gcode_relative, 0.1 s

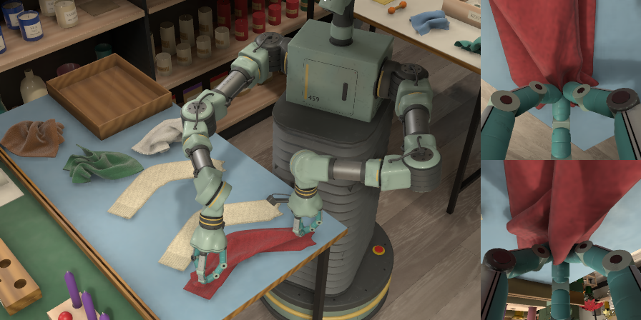R 725 -90 32, 40 6 -91, 32 93 20, 2, tips 0 -10 145, 6 4 143, -8 4 143. L 455 73 27, 0 0 -100, -59 -81 0, 0, tips 0 11 145, 6 -4 143, -5 -2 143. Base. Camera 1600 472 1315, -68 -35 -65, -44 90 -2

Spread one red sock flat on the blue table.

T1 G91 G1 X0.0 Y0.0 Z0.0 A0.0 B0.0 C0.0 S0.0
